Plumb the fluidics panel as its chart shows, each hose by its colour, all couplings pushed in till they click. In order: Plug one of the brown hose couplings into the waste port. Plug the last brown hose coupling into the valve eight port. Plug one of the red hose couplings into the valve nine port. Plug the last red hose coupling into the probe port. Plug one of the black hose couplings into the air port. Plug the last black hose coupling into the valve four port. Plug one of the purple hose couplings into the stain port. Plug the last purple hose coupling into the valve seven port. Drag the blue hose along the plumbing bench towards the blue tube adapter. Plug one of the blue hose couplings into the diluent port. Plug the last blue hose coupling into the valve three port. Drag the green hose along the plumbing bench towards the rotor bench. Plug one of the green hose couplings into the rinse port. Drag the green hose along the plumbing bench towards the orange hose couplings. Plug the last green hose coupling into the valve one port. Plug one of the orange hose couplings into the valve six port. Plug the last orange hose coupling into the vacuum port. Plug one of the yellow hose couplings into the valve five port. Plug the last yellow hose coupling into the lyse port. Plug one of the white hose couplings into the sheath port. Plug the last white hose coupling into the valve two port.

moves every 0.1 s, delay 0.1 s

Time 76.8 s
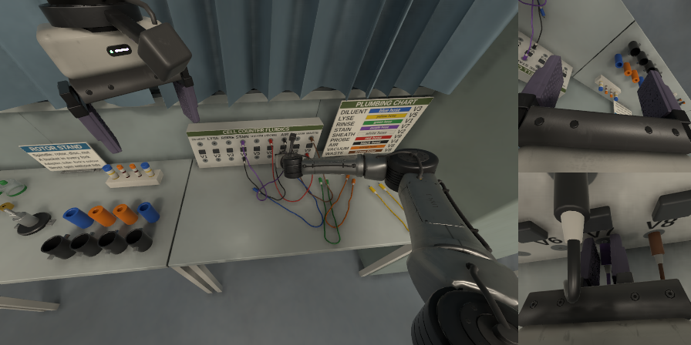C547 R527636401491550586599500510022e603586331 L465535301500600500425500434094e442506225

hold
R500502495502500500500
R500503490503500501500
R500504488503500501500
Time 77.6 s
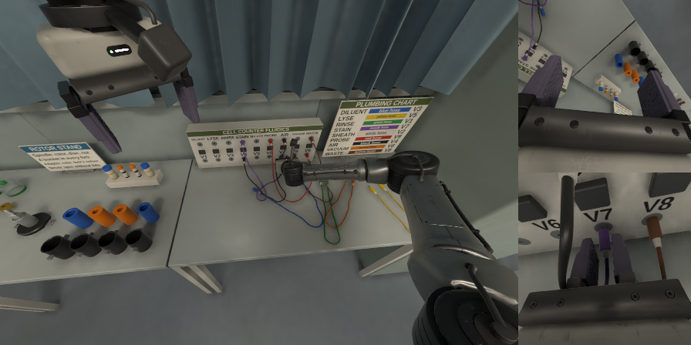C547 R528637396491545589599500510020e604587330 L465535301500600500425500434094e442506225

hold
R500500500500500500480
hold
hold
hold
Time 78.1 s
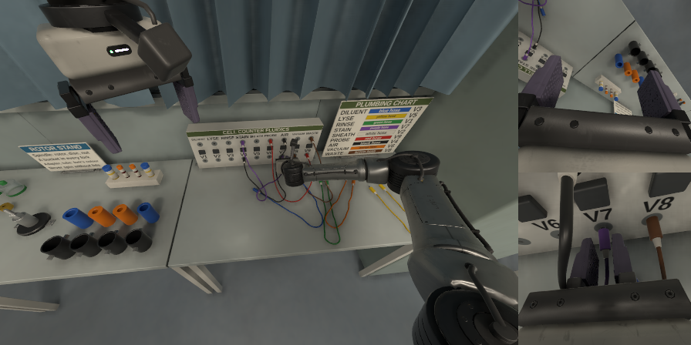C547 R528637396491546589599500510014e604587330 L465535301500600500425500434094e442506225

hold
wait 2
R500499500
R500498501
R500496508
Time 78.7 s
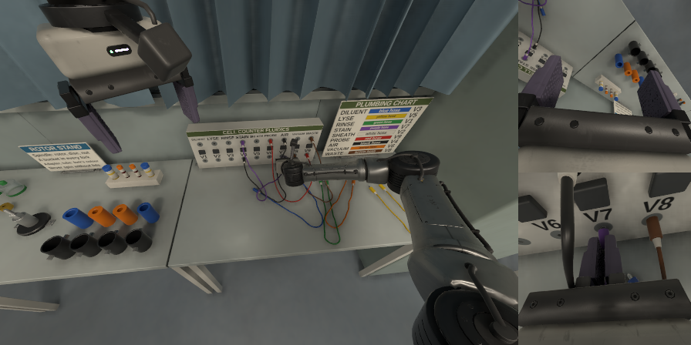C547 R528637396491546588599500510006e604587330 L465535301500600500425500434094e442506225

R499494516
R499492523
R498490530
R499489531
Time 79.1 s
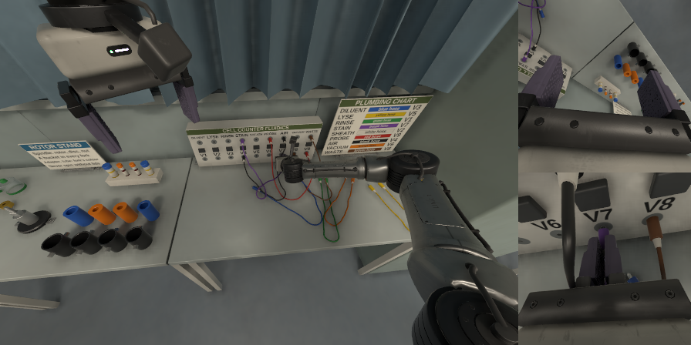C548 R527637397491549587599500511006e603586332 L465535301500600499425500434094e442505226

hold
R499490528
R499492523
R500496513
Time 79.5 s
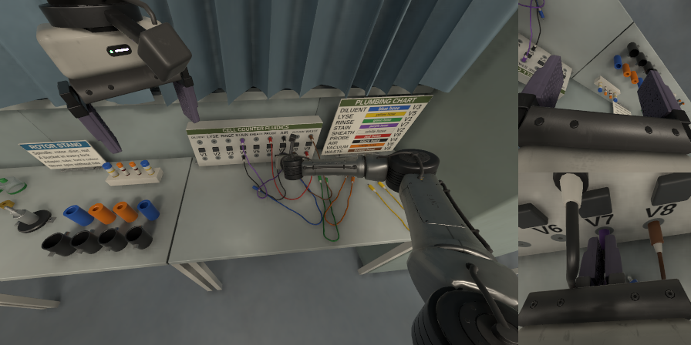C548 R527636398491549586599500511006e603586332 L465535301500600499425500434094e442505226

R501500503
R501501500
R501501500502500500500
hold
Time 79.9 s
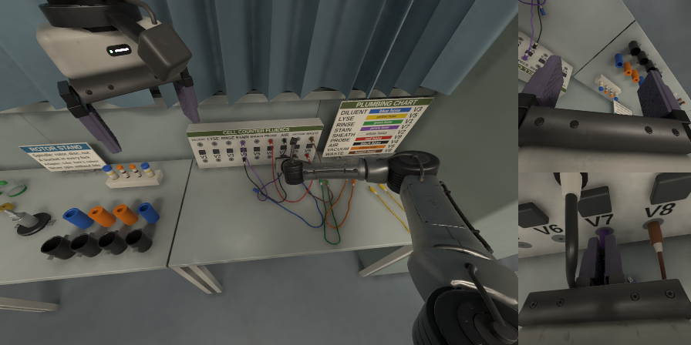C547 R527637397491546588599500510006e604587330 L465534301500600500425500434094e442506225

hold
R501501500500500500515
hold
hold
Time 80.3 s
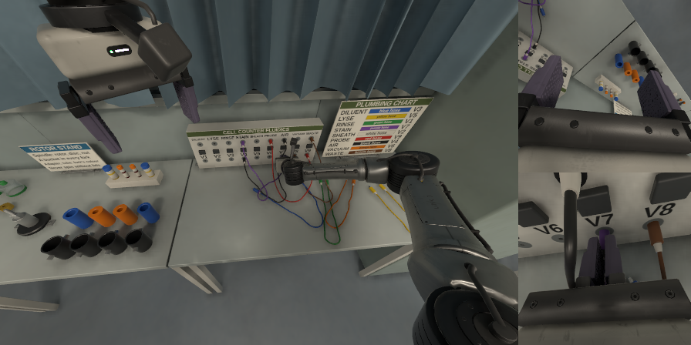C547 R527637397490545589599500511006e604587330 L465535301500600500425500434094e442506225

hold
R500500500
hold
R499498499
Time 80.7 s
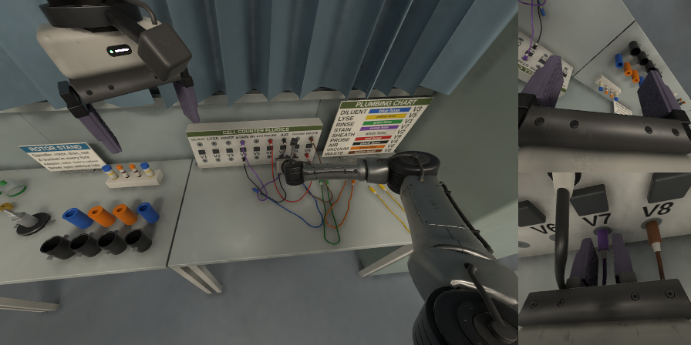C547 R528637397490545589599500511021e604587330 L465535301500600500425500434094e442505225

R503490492
R510482486
R522480482
R530482481
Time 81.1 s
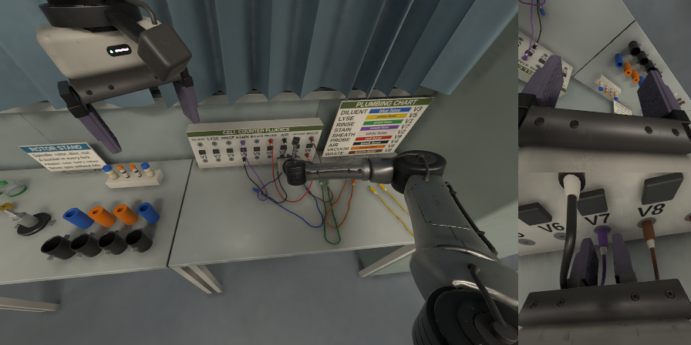C547 R531632393490545589599500511021e611584328 L465535301500600500425500434094e442506225

R525481477500495499500
R514480473500490499500
R507488473499485500500
R506498476499482500500
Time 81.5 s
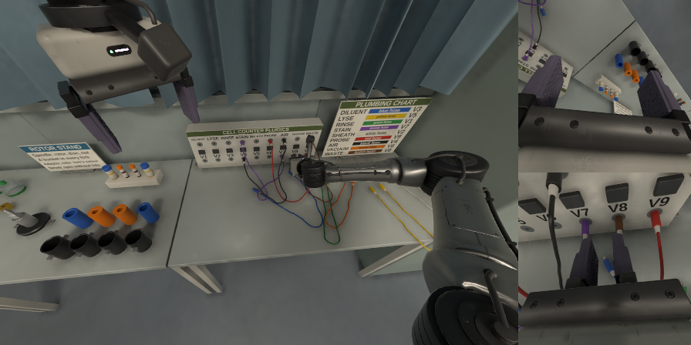C547 R540624383482545587598499520021e624578319 L465535301500600500425500434094e442506225

R508503477500481499500
R508504477500480499500
R508504476499480500500
R508504477499481500500
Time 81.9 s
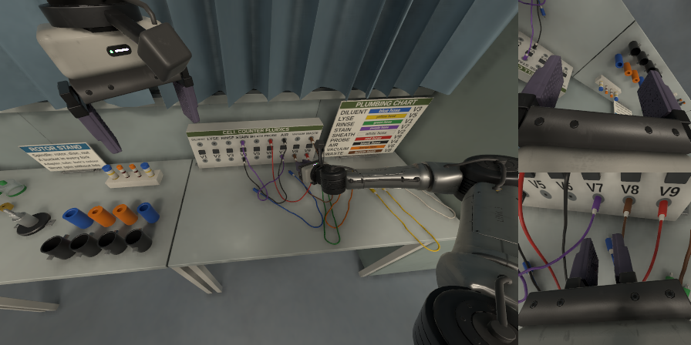C547 R543625373459546578588499547021e635573310 L465535301500600500425500434094e442505225

R508504477499481500500
R508504477500480500500
R509504476500480499500e517492478
R509504475499481499500
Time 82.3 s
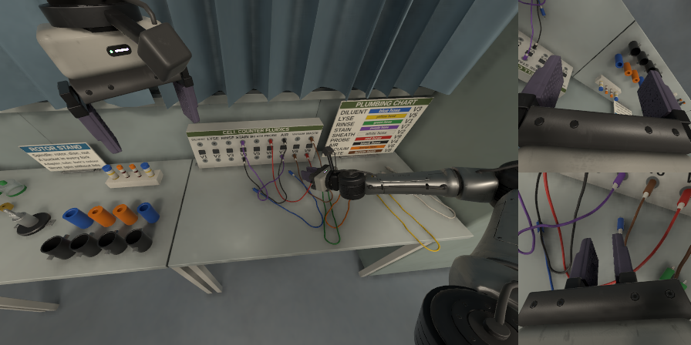C547 R547627363438547563571498570021e642569300 L465535301500600500425500434094e442505225

R508503476499481500500
R509504476499480500500
R510504476500480499500
R510504475500481499500
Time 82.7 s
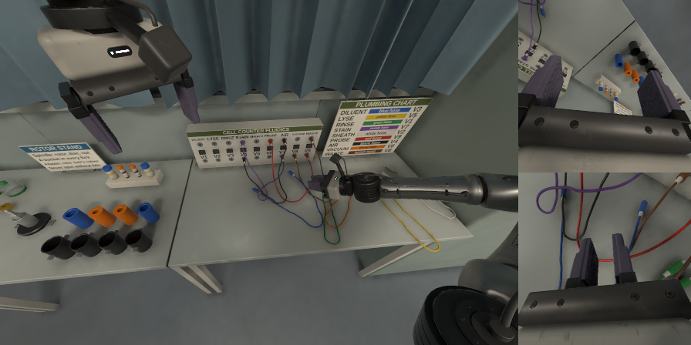C547 R551628352423548543548499588021e647566293 L465535301500600500425500434094e442506225

R509504475499481500500
R509504475499480500500
R510504475499480499500
R511504475499481499500
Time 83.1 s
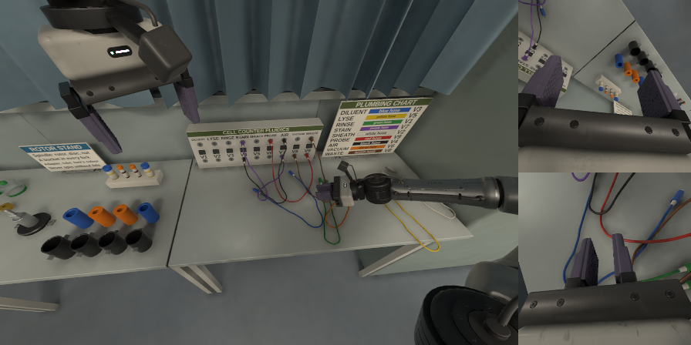C547 R555630341415549519521499598021e648563290 L465535301500600500425500434094e442506225

R511503475500481500500
R510504475500480500500
R510504475499480499500
R510503477499482499500
